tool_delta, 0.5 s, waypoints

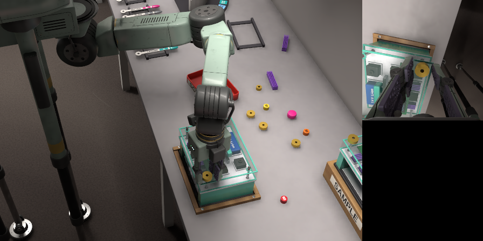R 66 1007 769, 0 100 0, -89 0 -46, 33. Base. Camera 1135, 0 73 68, 100 0 0

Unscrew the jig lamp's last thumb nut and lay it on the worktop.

R500500500500500499484 B500500500
